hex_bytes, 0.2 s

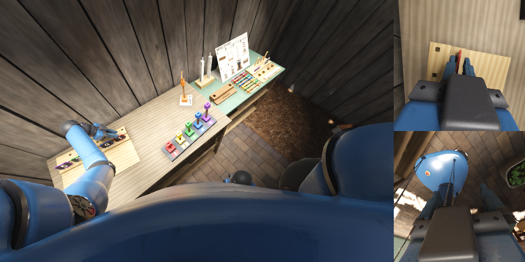R 186 793 82, 0 100 1, 99 0 14, 94. L -520 747 380, 42 86 28, 55 0 -84, 21. Base. Camera 1648, 0 88 48, 100 0 0

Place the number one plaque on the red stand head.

8008008008008008000007B280486B7EF7F9807C5E800800800
